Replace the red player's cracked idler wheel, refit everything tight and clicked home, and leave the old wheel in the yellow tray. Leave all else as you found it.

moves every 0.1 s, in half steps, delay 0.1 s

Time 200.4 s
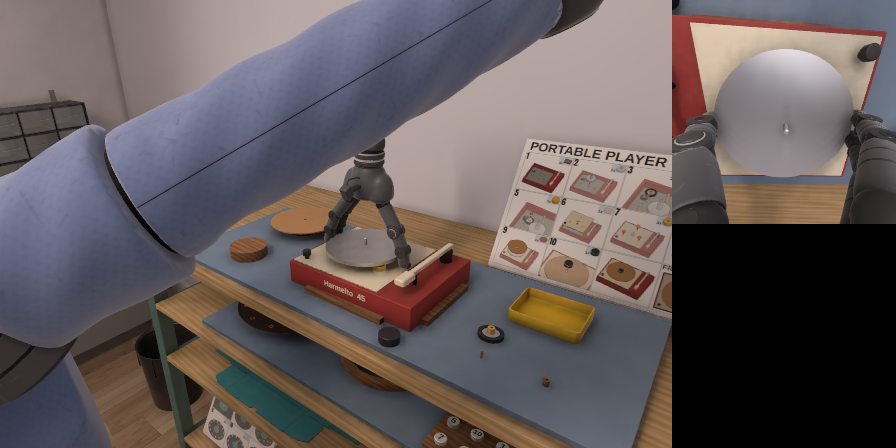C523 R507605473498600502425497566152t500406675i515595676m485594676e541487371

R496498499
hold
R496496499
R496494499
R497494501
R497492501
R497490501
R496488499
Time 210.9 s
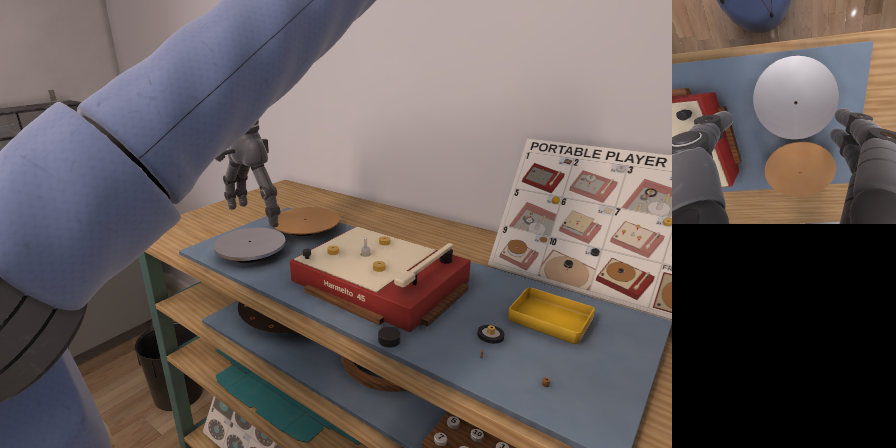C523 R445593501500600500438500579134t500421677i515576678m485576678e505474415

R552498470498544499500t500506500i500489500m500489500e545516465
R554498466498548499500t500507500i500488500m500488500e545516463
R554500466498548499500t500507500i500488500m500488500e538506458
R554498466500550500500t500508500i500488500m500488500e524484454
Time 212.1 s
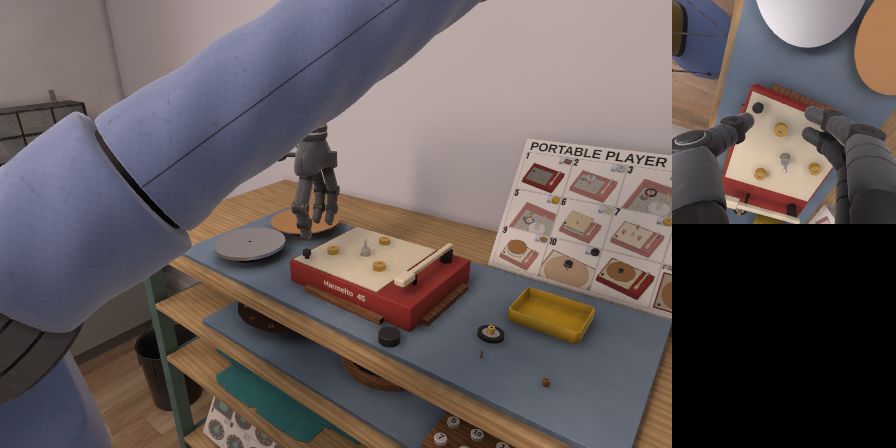C523 R482593480499600500540500591062t500450677i515535678m485535678e529478387

R532520481499528497500t500512500i500495500m500495500
R521526487498520499500t500513500i500495500m500495500
R507524493t500513500i500497500m500497500
R502520497500504500500t500506500i500499500m500499500
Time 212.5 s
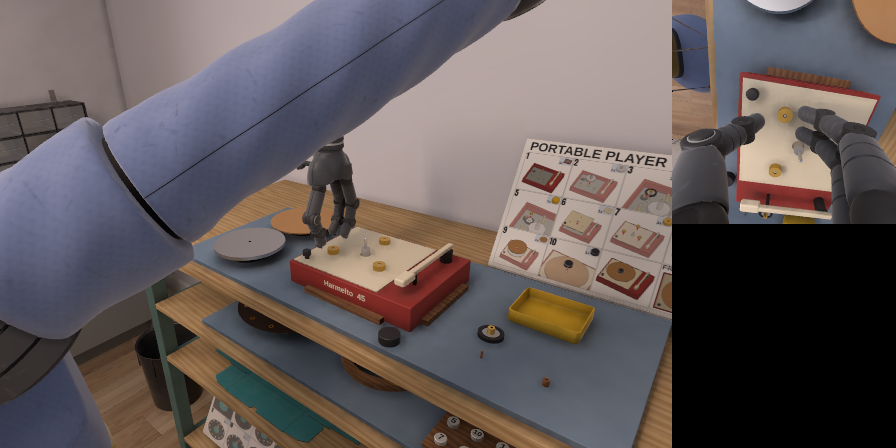C523 R489598476500600499558501581039t500465677i515526678m485526678e534482381

R498508499t500506498i500493498m500493498
Rt500504500i500499500m500499500
Rt500508498i500495499m500495499
R497498501t500514495i500491497m500491497
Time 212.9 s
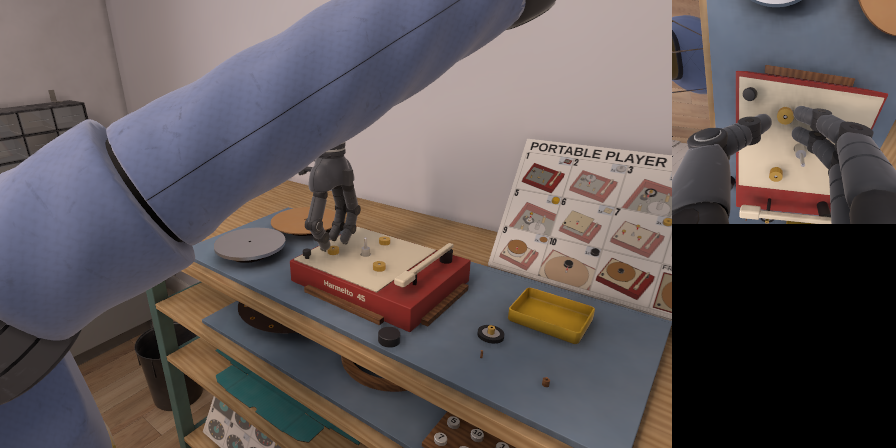C523 R489600476500600500559501581027t500473676i515522678m485522677e536484381

Rt500502500i500499500m500499500
Rt500497502i500504501m500504501
R496500499501496498500
R496502499501488498500
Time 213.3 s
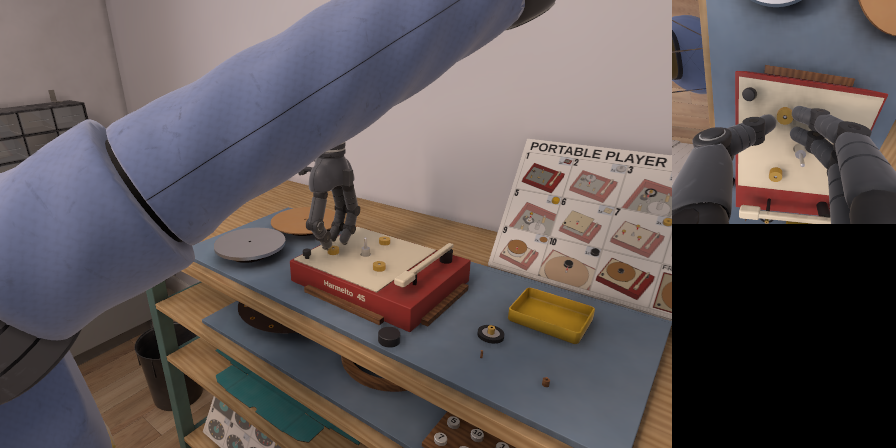C523 R490601476500600500558500581022t500477676i515521677m485521677e536484381

R497504501500484500500e497498501
R497504501500482500500
R498504499500482500500
R498504499500482500500
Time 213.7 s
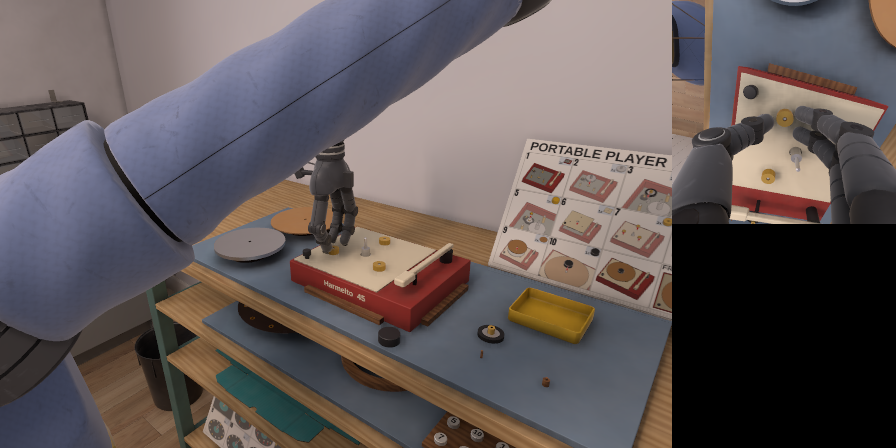C523 R489602476500600500548500588026t500475677i515523678m485523678e535484382

R498506499500486500500
R496506499
R496506499
R497504501
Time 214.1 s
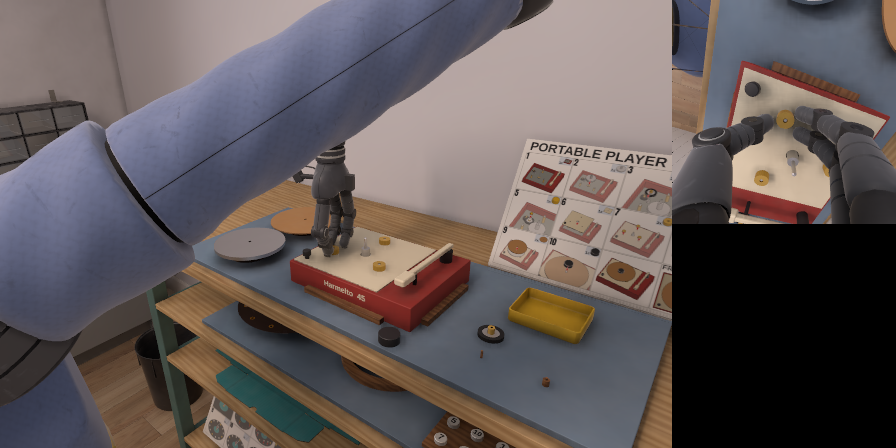C523 R489604476500600500541500591026t500475677i515523678m485523678e535484382

R497504501
R497504501
R497498501
hold
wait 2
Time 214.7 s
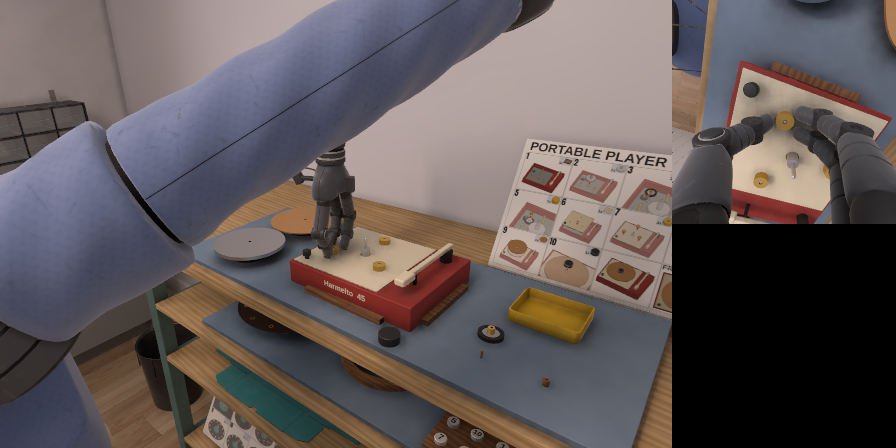C523 R490605476500600500541500591026t500475677i515523678m485523678e535485382

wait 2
Rt500502500i500499500m500499500
R497498498501498498500t500505500i500496500m500496500
R497498498501496498500
R497498501501492498500t500505500i500496500m500496500
R497498501500482500500t500501500i500499500m500499500
R497500501500468500500t500503499i500499500m500499500
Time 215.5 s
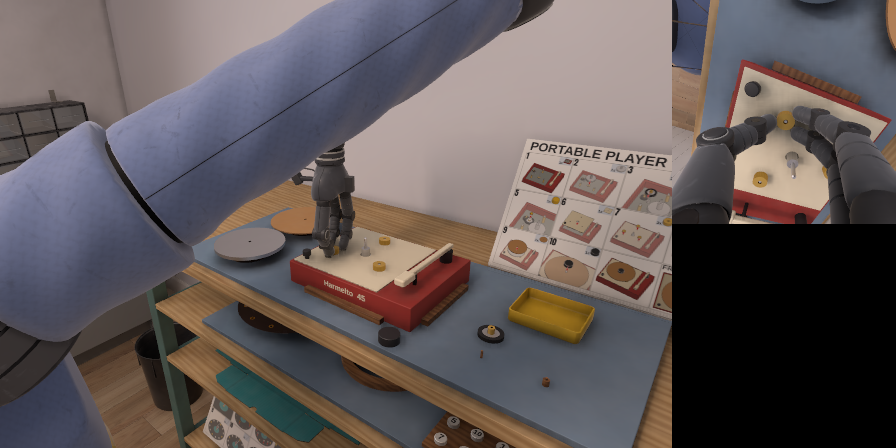C523 R489604476501600500538500592018t500479677i515520678m485520678e535485382

R500500500500442500500t500506498i500497499m500497499e497492498
R500498500500416500500t500509497i500495498m500495498
R500498500503402499500i500495498e491480496
R499498502502400501500t500508497i500494499m500495499
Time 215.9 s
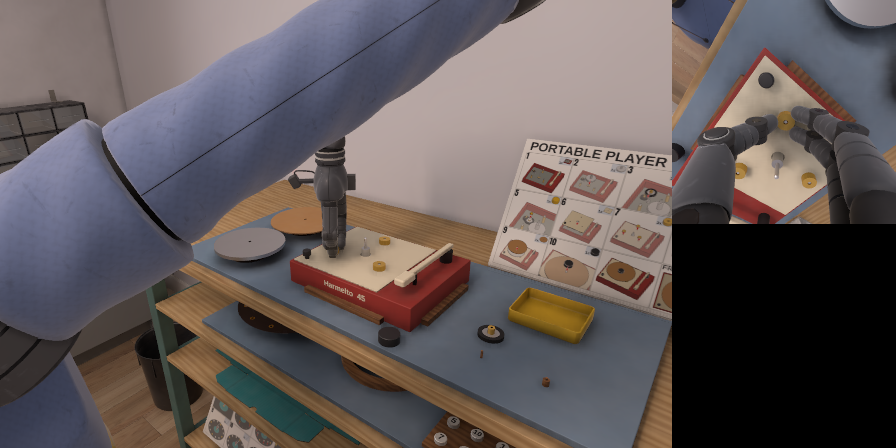C523 R490604476500600500498500600014t500481676i515518677m485518677e534483382

R499498502500402500500t500508497i500495499m500496499e488480499
R499498502500402500500
R497500501501402498500m500497499e487480501
R497500501502400501500
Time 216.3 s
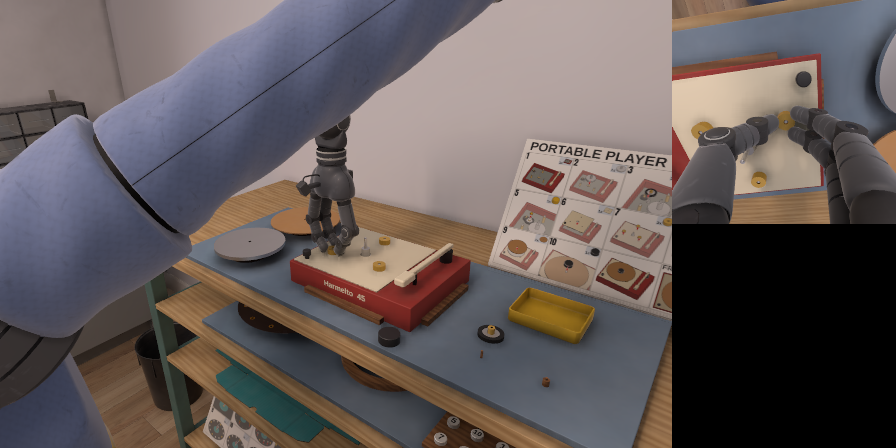C523 R490604476500600500431500573013t500482676i515517677m485516677e531478382

R497498501502402501500e486478503
R496500502500402500500
R496500502501402498500e480478508
R496498502500402500500
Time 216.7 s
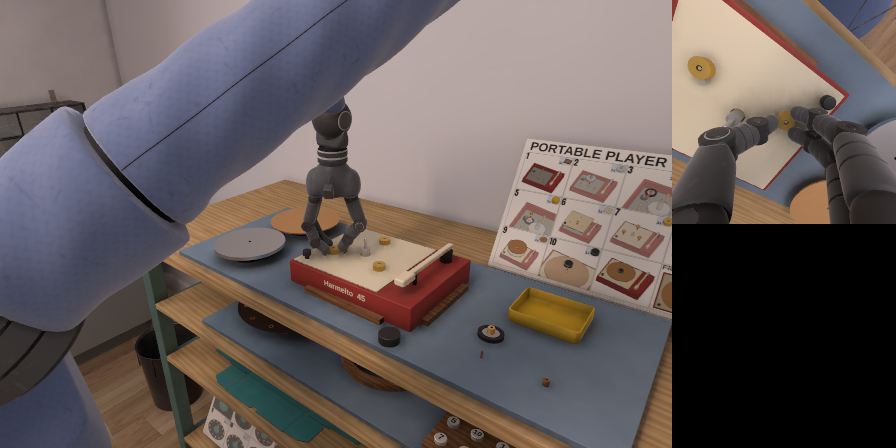C523 R490604477499600500400499507013t500482676i515517677m485516677e527472383

R496500499500402500500e482478505
R496500499502402501500
R496500499502402501500e479476505
R496500499500402500500
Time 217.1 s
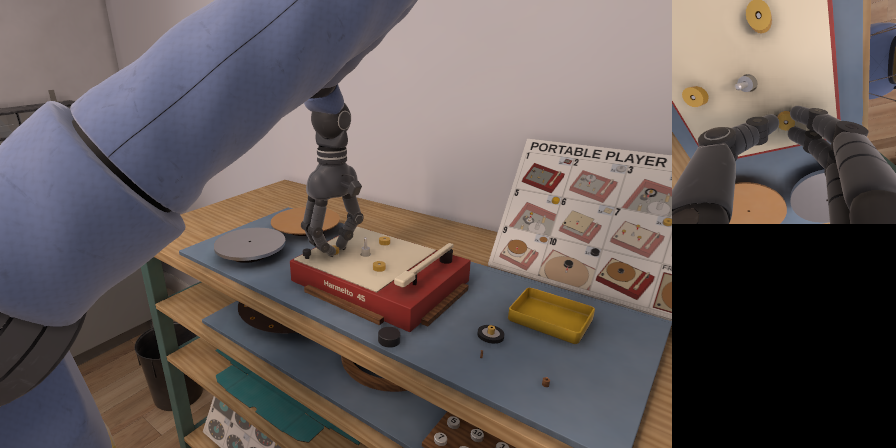C523 R490604477499600500421499439013t500482676i515517677m485516677e523467383

R494498498501402498500
R494500498500402500500e476478508
R496500499500402500500
R495500497500400500500e472476510
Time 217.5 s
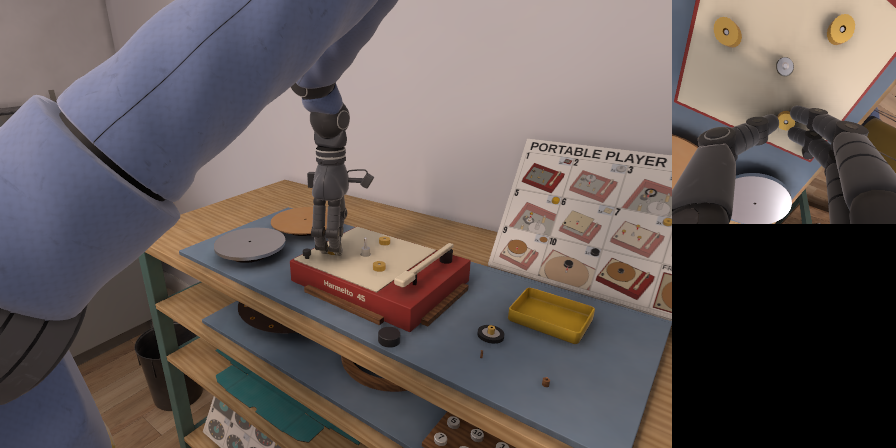C523 R490604477500600499483499402013t500482676i515517677m485516677e517461385

R495500497502400501500
R497500498502398501500e472476510
R497500498500398500500
R497500498500398500500
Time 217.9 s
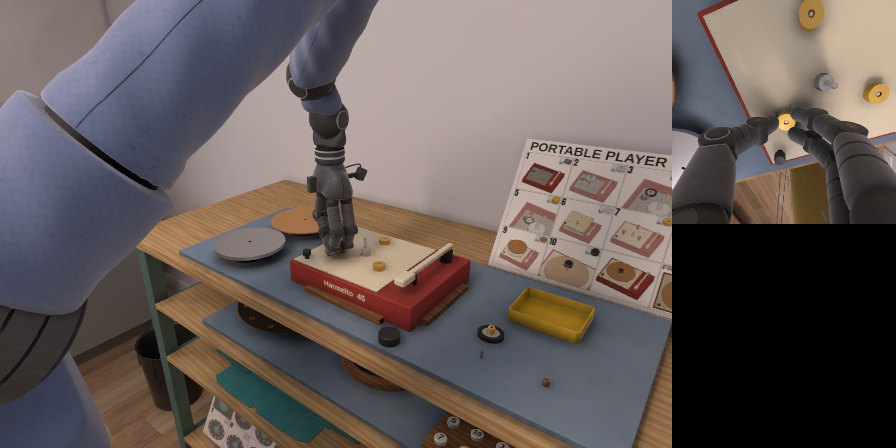C523 R489604477500600499555500416013t500482676i515517677m485516677e510455387

R497500498502396501500e467478509
R498500496502396501500
R498500496501398498500
R499500497501400498500e467480514
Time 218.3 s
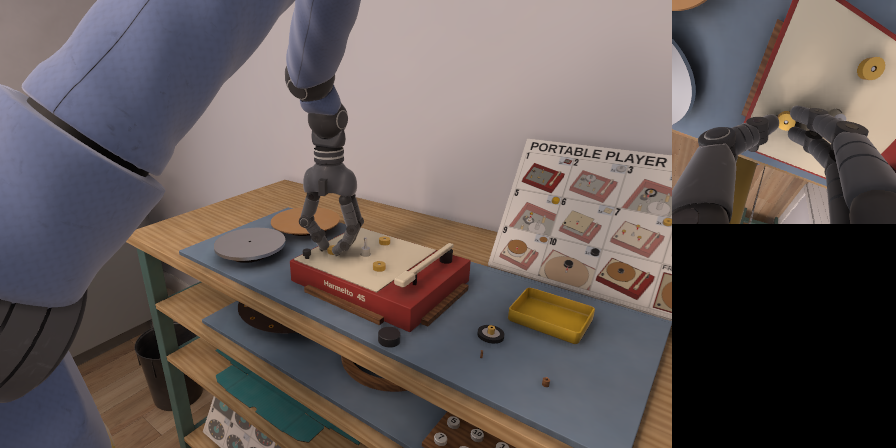C523 R489604477500600500598500478012t500482676i515518677m485516677e502448388

R498500499500424500500
R498500499500466500500
hold
R498500499500500500500
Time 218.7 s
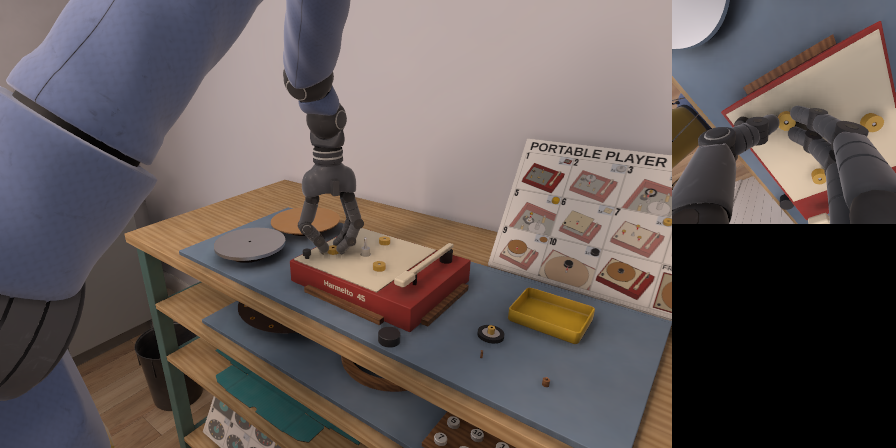C523 R489604476501600500595499530012t500482676i515518677m485516677e497445390

hold
Ri500494498
R497500501500502500500t500503499i500497499m500499500
R499498502500504500500t500499500i500501500m500501500e518514498
R499498502500530500500t500498500i500502500m500502500e562542486
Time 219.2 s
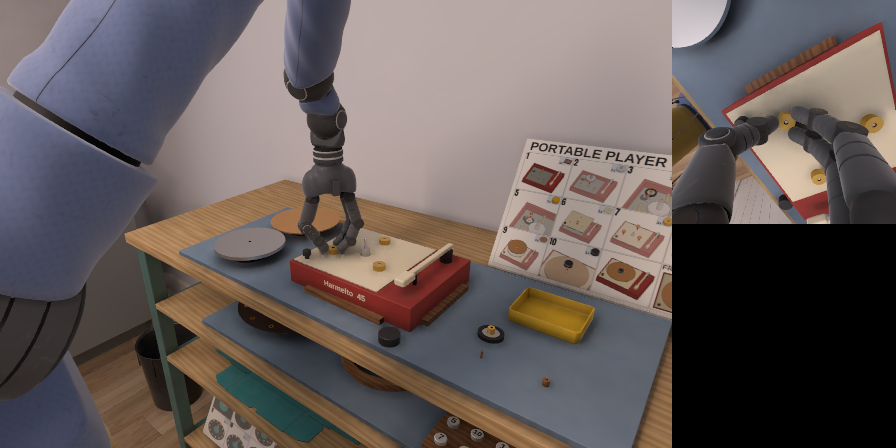C523 R489604476501600500595500531013t500482676i515518677m485517677e497445390

R497498501500570500500t500497500i500503500m500503500e601574476
R500498500500596500500i500503500
R499498502500604500500m500502500
R495494504498602499500m500501500
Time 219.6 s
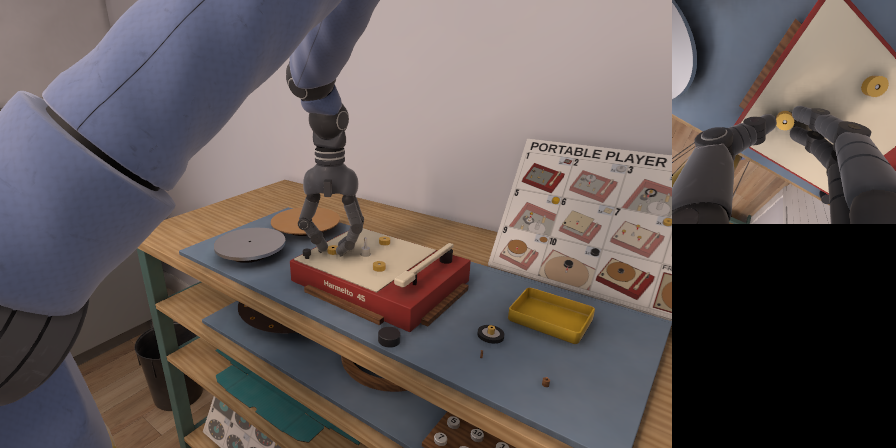C523 R490604476500600500598500478020t500478676i515521678m485519677e512455386

R496496502498602499500
R499498502498602499500t500499500m500501500
R500500500498602499500i500501500e528532497
R500498500498602499500t500498500m500502500
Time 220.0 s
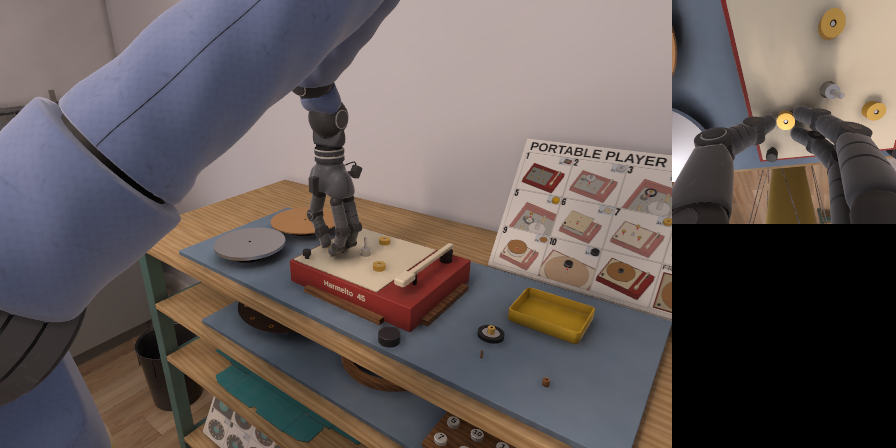C523 R489604477500600499556500417021t500478676i515521678m485520677e519463385

R498498499500602500500m500502501e527530496
R498498499500600500500
R500496500498600499500
R498498499498598499500e522530500
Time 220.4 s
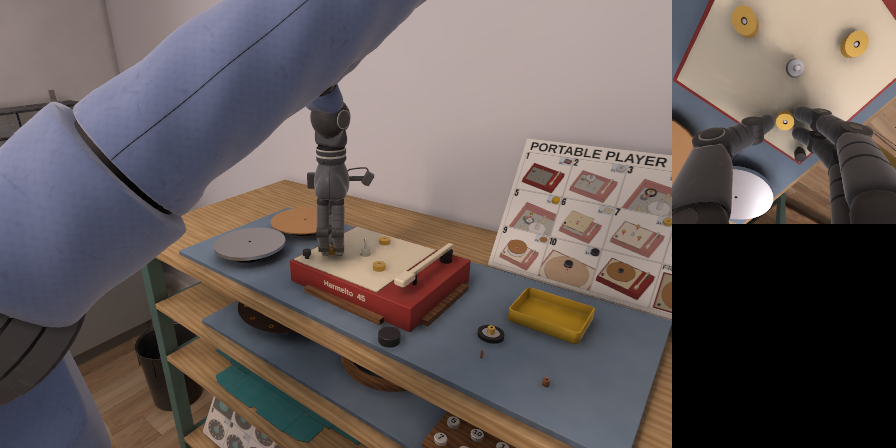C523 R490604477499600500483500401024t500476676i515522678m485523678e524468383

R497498501498596499500
R498498499498596499500
R498498499500598500500e519528496
R499498497500598500500
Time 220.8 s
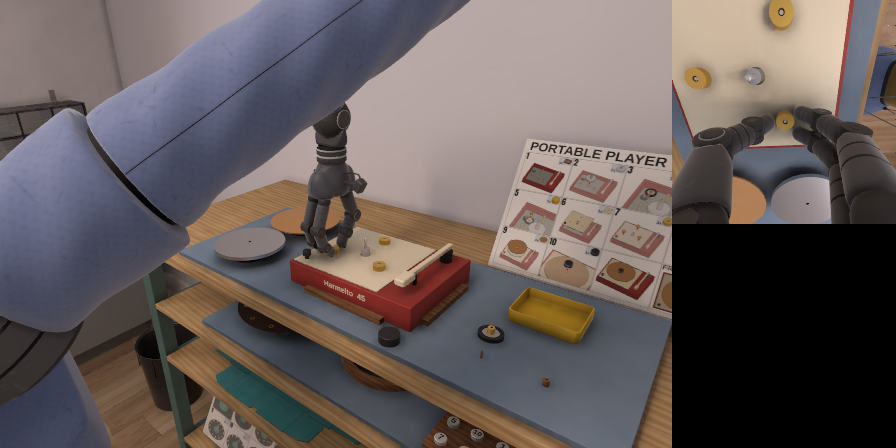C523 R490604477499600500422499438024t500476676i515522678m485523678e529475383

R497498498498596499500
R498498499498596499500e514526500
R498498499500596500500
R497496498500596500500
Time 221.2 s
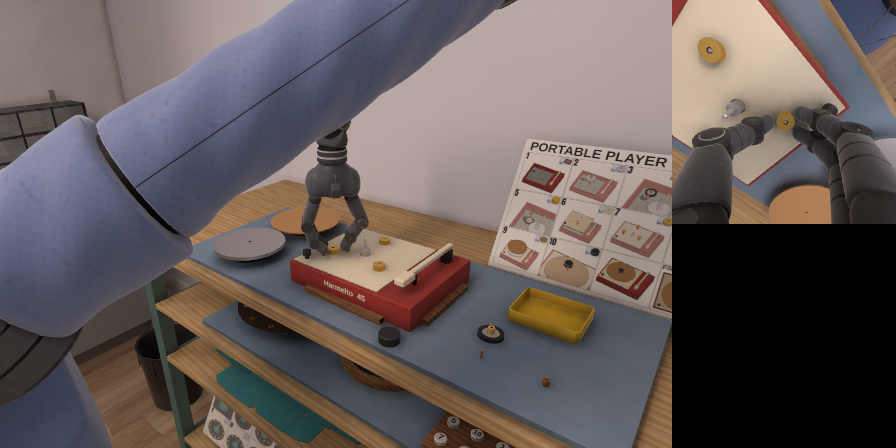C523 R490604476499600500400499506024t500476676i515522678m485523678e532479382

R497498498498596499500e513524502
R496498499498596499500
R496498499498598499500e512522501
R497498498500598500500
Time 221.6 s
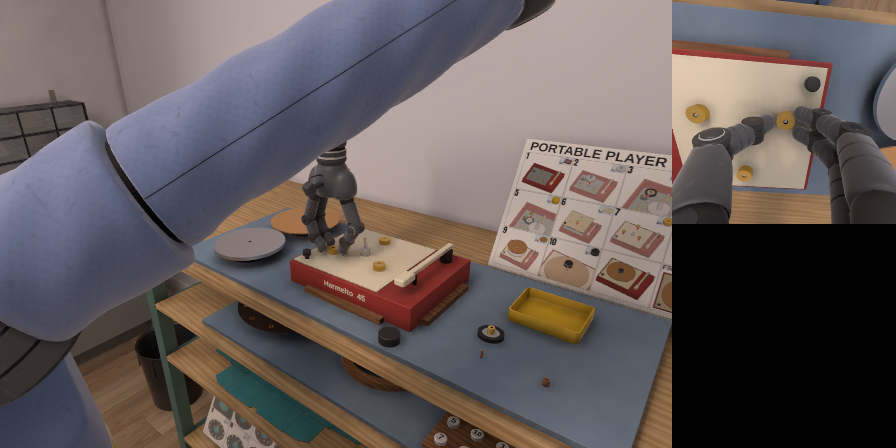C523 R490604476500600500429500570024t500476676i515522678m485523678e535484382

R496498499500596500500e512524501
R496498499500596500500
R494496501498598499500e509522504
R496498499498598499500
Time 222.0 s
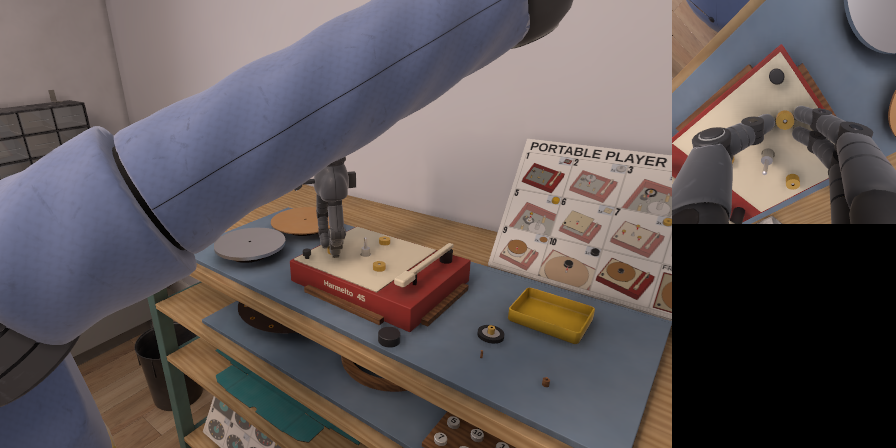C523 R490604476500600501493499600024t500476676i515522678m485523678e538489382

R496498499500584500500e508520503
R497498498500548500500
hold
hold
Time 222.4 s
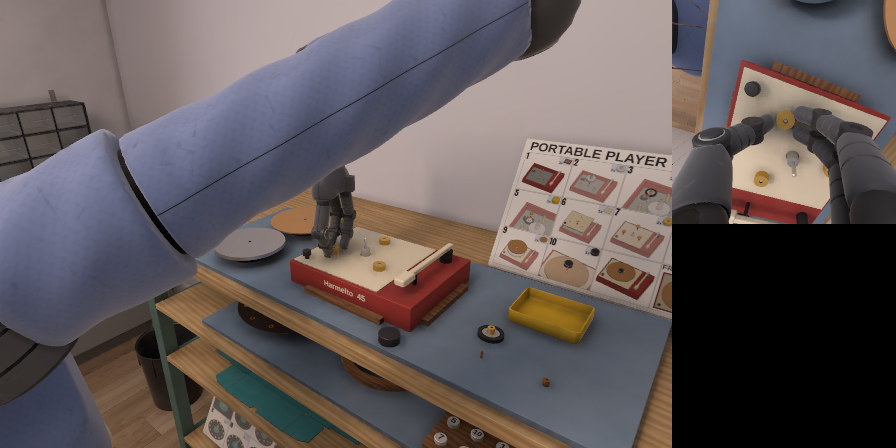C523 R489604476500600500541500591024t500476676i515522678m485523678e539492382

hold
R497498501t500504500i500496500m500495500e497494501
R497500501500498500500e493484500
R497500501500496500500t500504500m500495500e490480501
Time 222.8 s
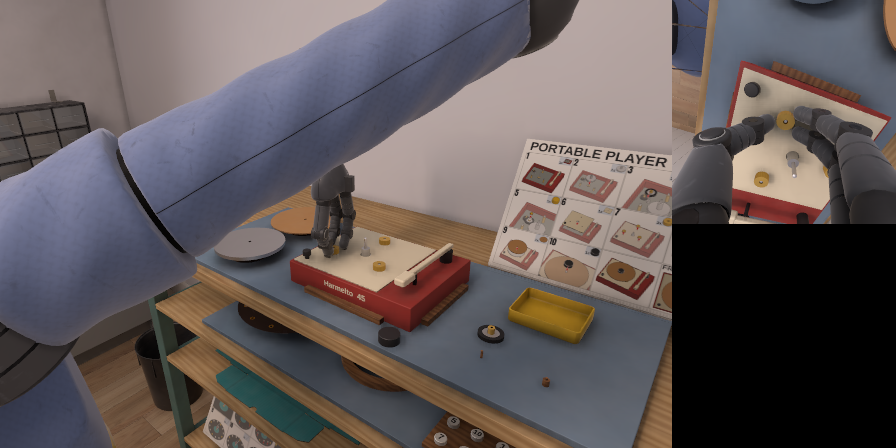C523 R489604476500600500541500591021t500478676i515521678m485521678e538491382

R497500501500492500500t500501500i500501500m500499500e491482499
R498498499500482500500t500503499i500499500m500498499e494488498
R498498499500468500500t500506498i500497499m500496498
R500498500501442498500
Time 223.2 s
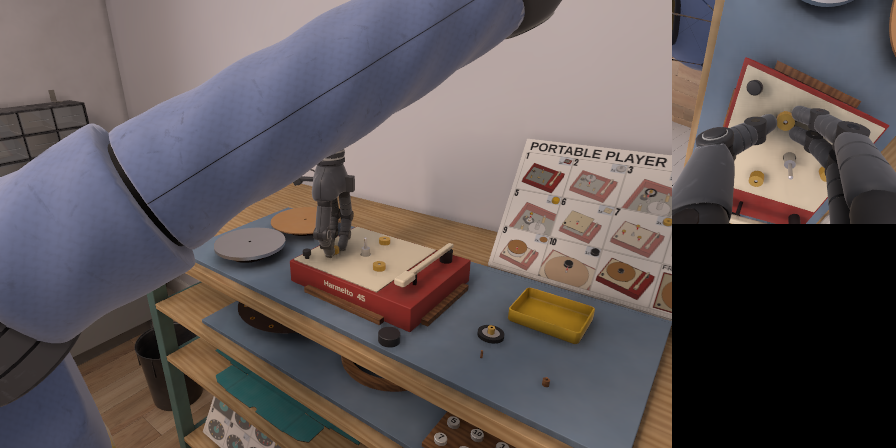C523 R489604476500600500531500595016t500480676i515519678m485518678e536487382

R500498500501416498500t500502499i500499499m500499499e494486498
R497498501500404500500t500503499i500498499m500499500
R497498501500402500500t500504499i500497499e491482499
R499498502502404501500t500505498i500496499m500498499
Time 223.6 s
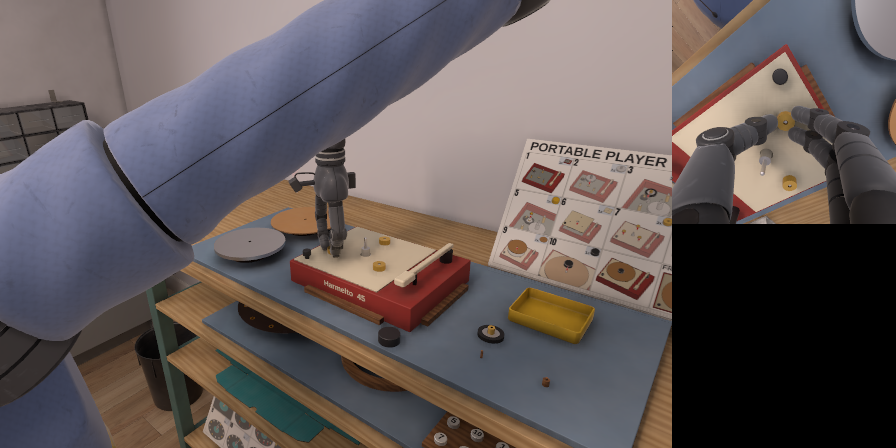C523 R490605476500600500470500595015t500480676i515518677m485517677e535484382

R497498501502408501500t500506498m500497499
R497498501500410500500
R497498501500410500500t500507498i500495499m500496499
R497498501500406500500
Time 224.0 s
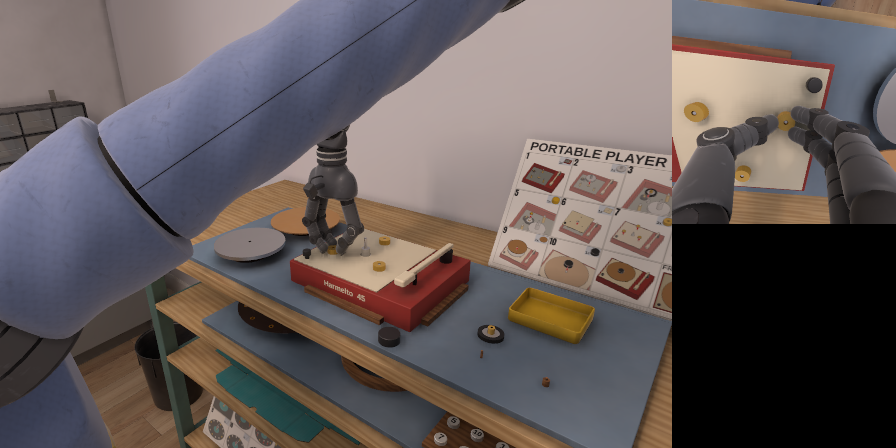C523 R490605476500600500416499554014t500481676i515518677m485517677e533480382

R497498501500402500500
R497498501501402498500m500496499e485480504
R496498502502404501500
R496498499500402500500e485478504
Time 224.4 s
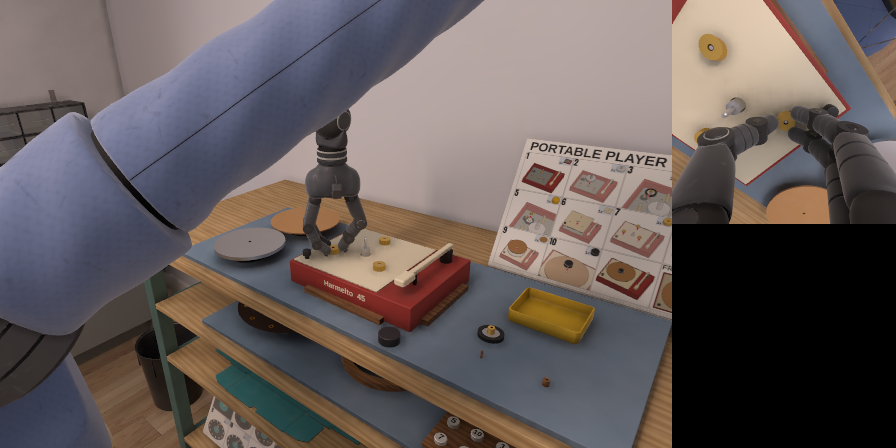C523 R490604477500600500401500485013t500481676i515518678m485516677e530476382

R496500499500400500500
R496498499500402500500e481476507
R496498499502404501500
R496500499502402501500e479476505
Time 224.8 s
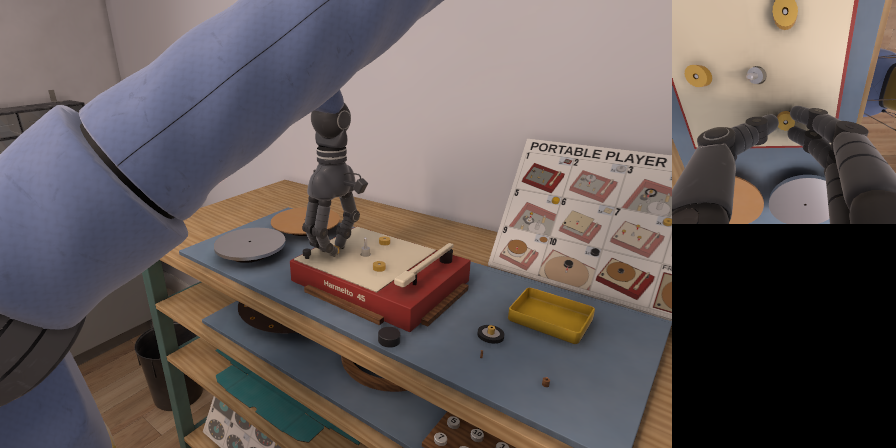C523 R490604477499600499436499423013t500481676i515517677m485516677e526471383

R496498499501402498500
R496498499501402498500
R496500499500402500500t500508497i500494498m500496499e478478507
R497500498500402500500
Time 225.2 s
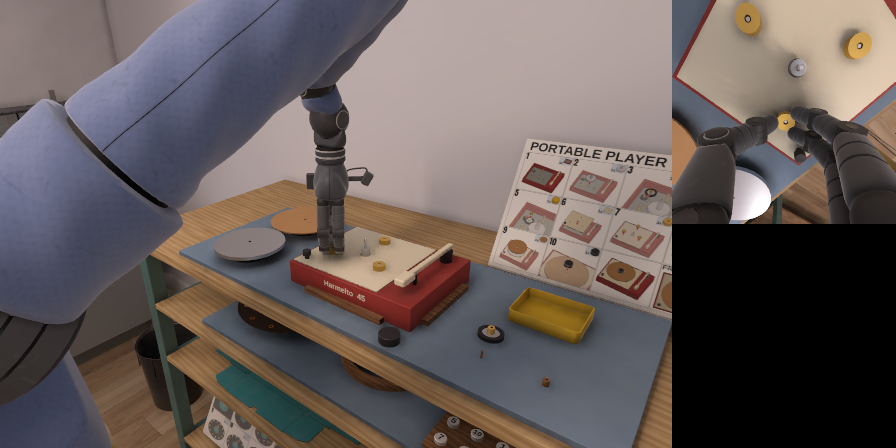C523 R490604477500600500505500400013t500481676i515517677m485516677e521465384

R497500498500402500500e476476508
R497498498502400501500
R497500498502398501500e474476507
R497500498500398500500
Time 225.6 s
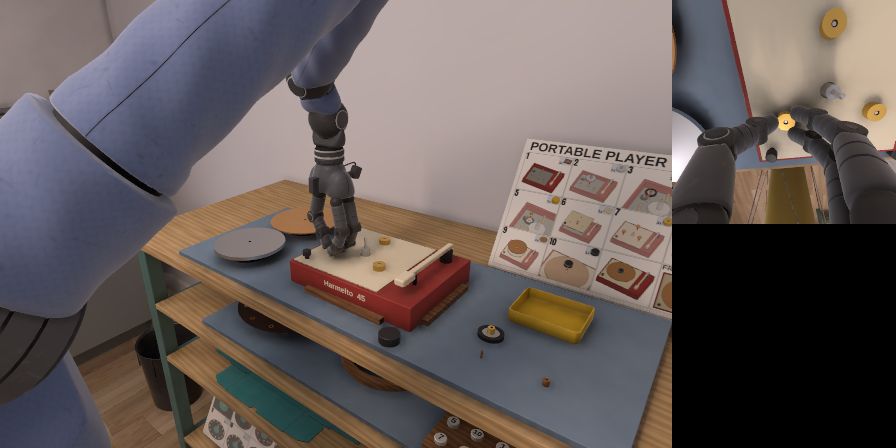C523 R489604477500600499571500430013t500481676i515517677m485516677e515459385

R497498498501400498500
R497500498500398500500e473478508
R498500499502398501500
R498500499500410500500e473480508
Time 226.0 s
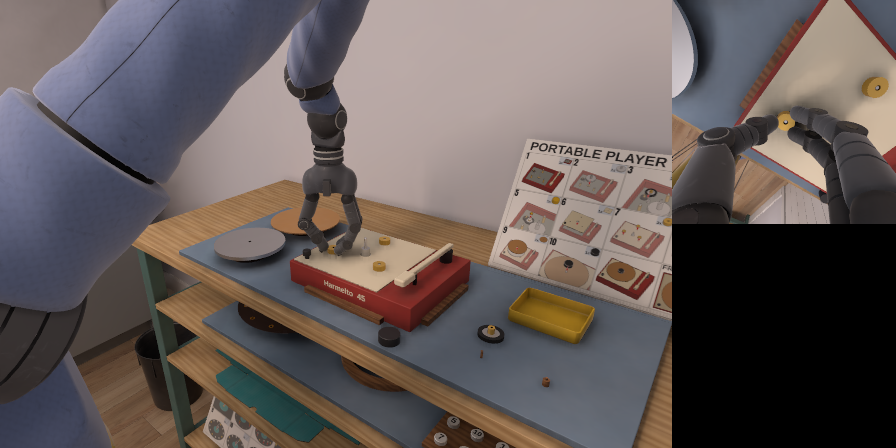C523 R489604476500600499600500498013t500481676i515517677m485516677e508453387

R498500499500448500500
R497500501500484500500
hold
hold
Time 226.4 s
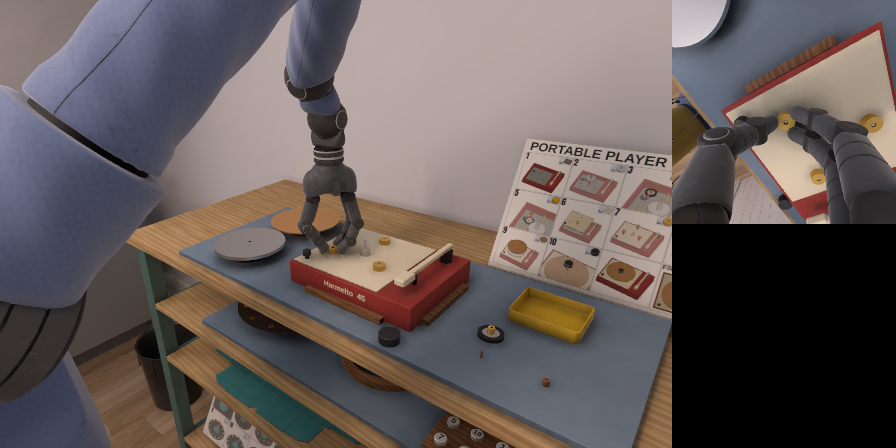C523 R489604476500600500595500531013t500481676i515517677m485516677e504450388

R497498501500500500500
hold
hold
hold
R497498501
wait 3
R497498501500502500500t500506498i500495498e512512501
R497498501500512500500t500503499i500498499m500499499e531526497
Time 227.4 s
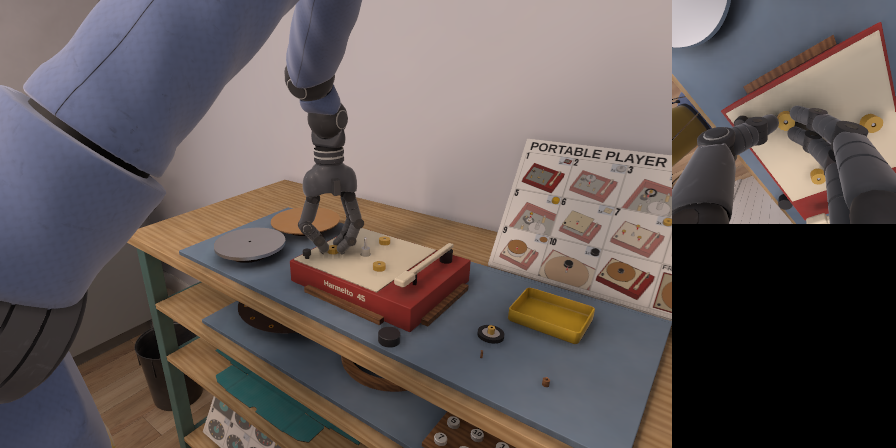C523 R489604476500600500595500531013t500481676i515517677m485516677e504450387

R497498501501546498500t500499500i500501500m500501500e560550490
R499498502501580498500t500498500i500502500m500502500
R499498502500598500500t500497500i500503500m500503500
R496496502498602499500t500498500i500503500
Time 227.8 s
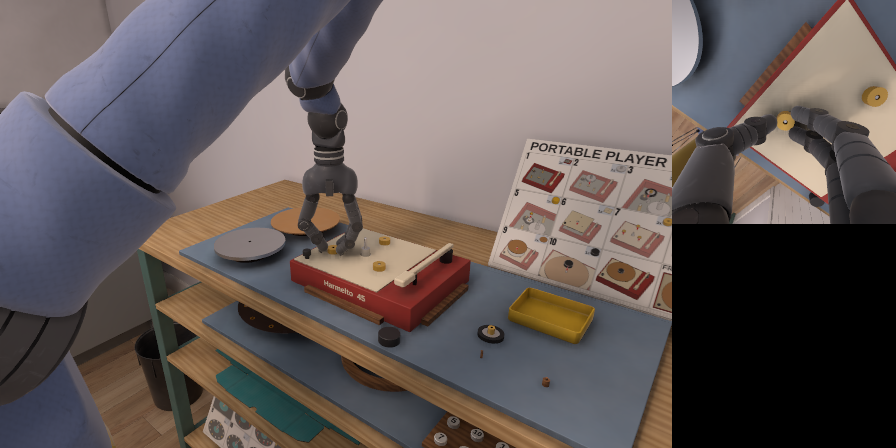C523 R489604476500600500599500490017t500479676i515518677m485518677e513457385

R496498502498602499500
R497498501500602500500m500502500e527532499
R500498500500600500500t500499500i500501500
R500496500498600499500m500502500
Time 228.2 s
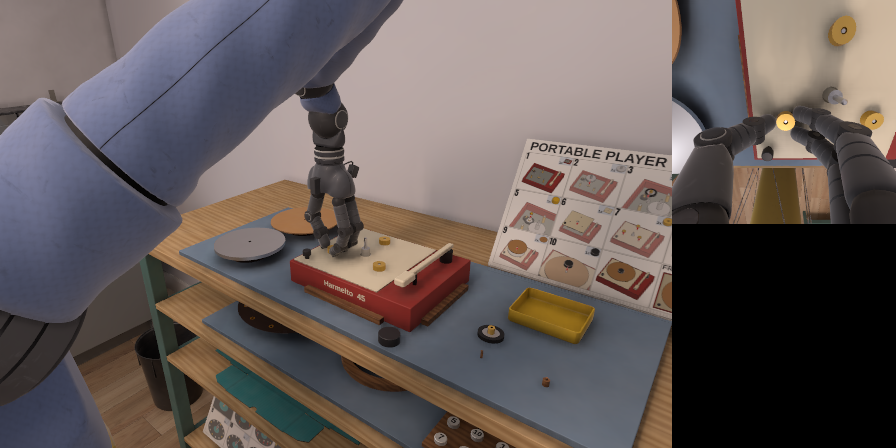C523 R489604477500600500565500424021t500478676i515521677m485521678e520464384

R499498502498600499500t500499500i500501500e524532500
R499498502500600500500
R498498499500598500500e524532497
R498498499498596499500
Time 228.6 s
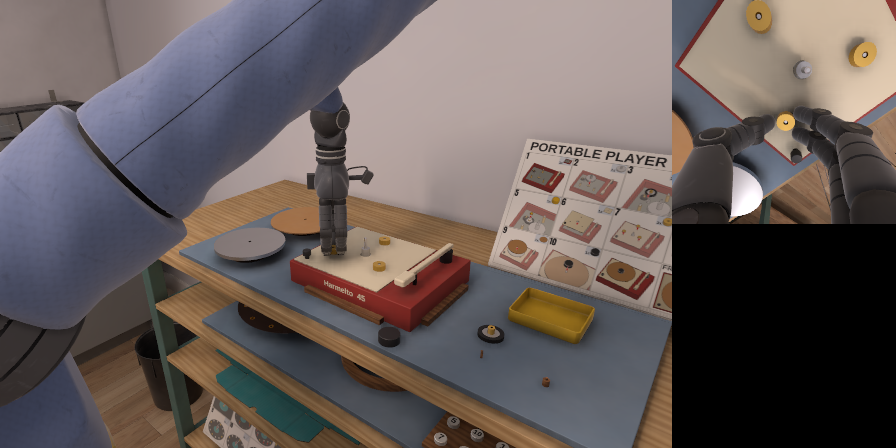C523 R490604477499600500495500400023t500477676i515522677m485522678e525470383

R498498499498596499500e519528501
R498498499500598500500
R499498497500598500500e519528496
R498498499498596499500
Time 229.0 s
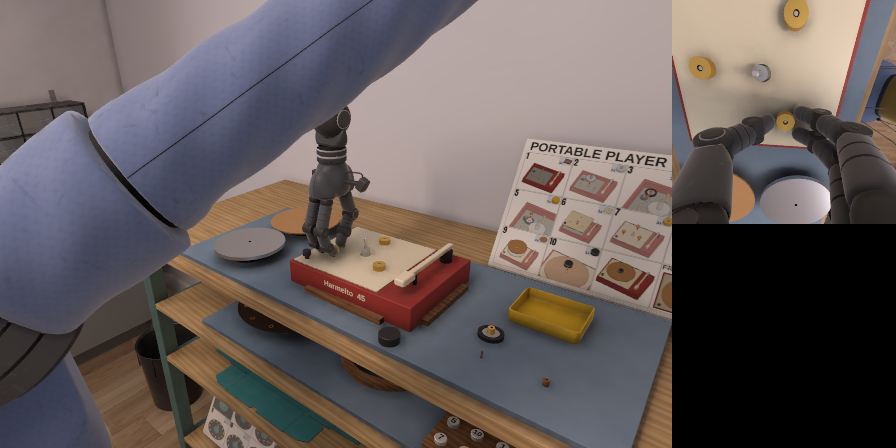C523 R490604477499600500430500428023t500477676i515522677m485522678e530476382

R498496499498596499500
R496498499500596500500e517528497
R497500498500596500500
R498496499500596500500e513522499
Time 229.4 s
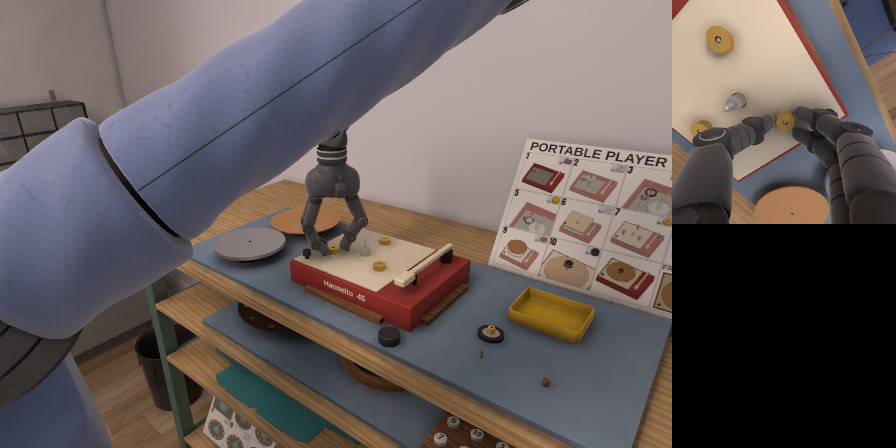C523 R490604477499600501400499492023t500477676i515522677m485522678e533481382

R497496498498598499500
R497498498498598499500
R497500498500596500500e514528500
R496498499500596500500
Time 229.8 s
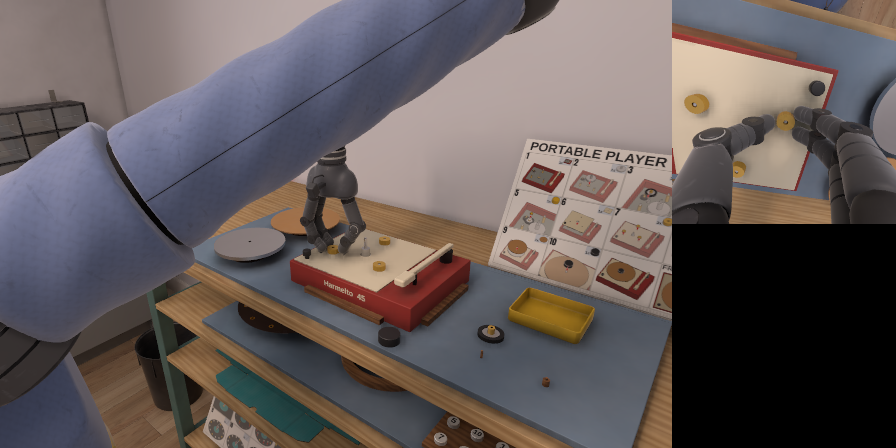C523 R490604476500600501421500561023t500477676i515522677m485522678e536486382

R497498498500596500500e509522501
R496498499500596500500
R496496499500598500500
R496498499500598500500e509524504
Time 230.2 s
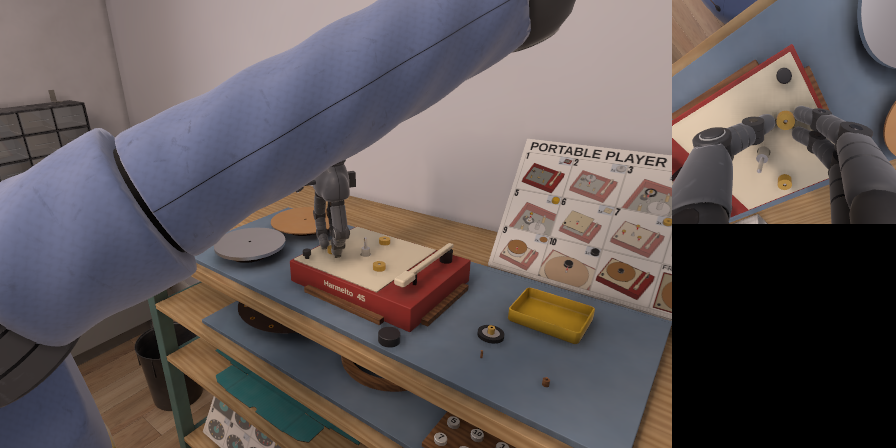C523 R490604476500600501480499598023t500477676i515522677m485522678e538490381

R496498499498598499500
R494496501498574499500
R494498501500536500500
R497498501
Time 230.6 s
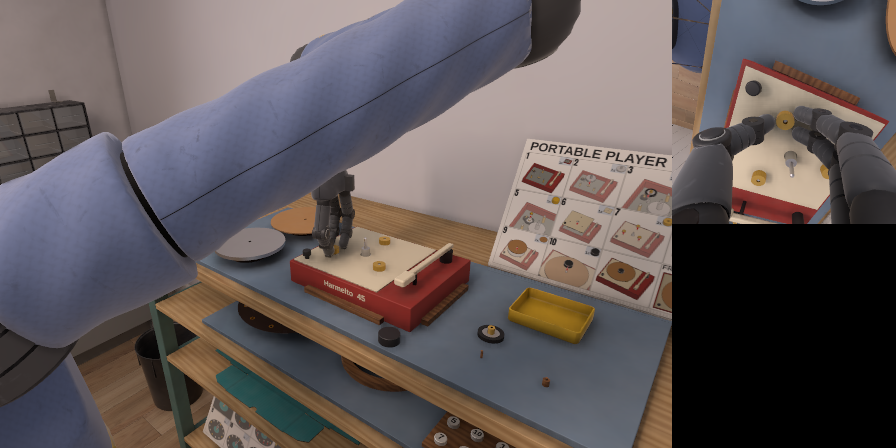C523 R489604476501600500540500592023t500477676i515522677m485522678e539494383

hold
hold
R497498501500498500500t500504500i500496500m500496500e496488499
Re491478499
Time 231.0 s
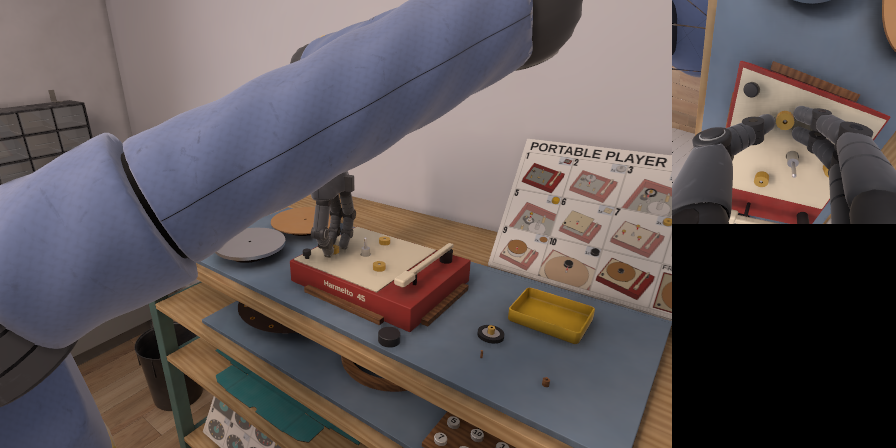C523 R489604476500600500541499591023t500477676i515522677m485522678e540494382

R497500498500496500500i500496501e489476498
R497500498500492500500t500501500i500501500m500501500e492482497
R498498499500482500500t500502499i500500499m500499500e496490499
R498498499500468500500t500506498i500497498m500497499
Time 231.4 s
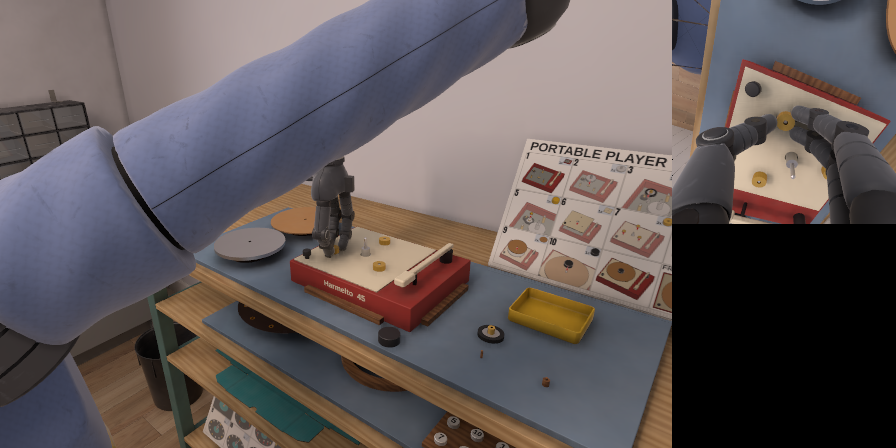C523 R489604476500600500537500593018t500479676i515519678m485519678e537489382

R500498500500440500500t500508497i500495498m500495498
R500498500500416500500e494488498
R499498502502404501500i500495499m500496499e491480496
R499496502502402501500
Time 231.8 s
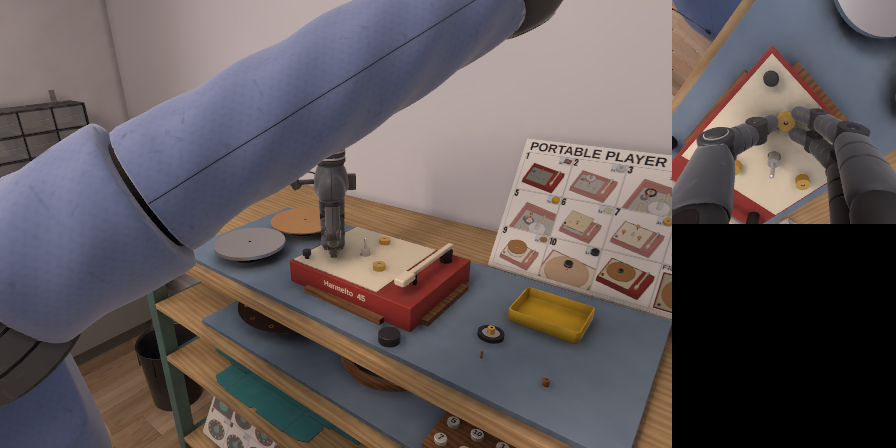C523 R490605476500600500488500599014t500481676i515518677m485517677e536487382

R499498502501404498500e491482499
R499498502501406498500t500507498m500496499
R499498502500410500500
R499498502500410500500
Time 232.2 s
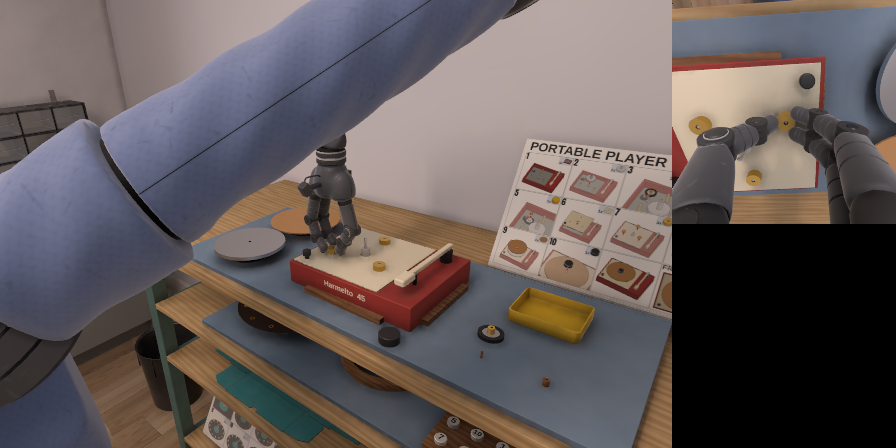C523 R490604476500600500426500568014t500481676i515517677m485517677e534482382

R496498502500406500500
R496498502502402501500
R496498502502402501500
R497498501501402498500e488480504
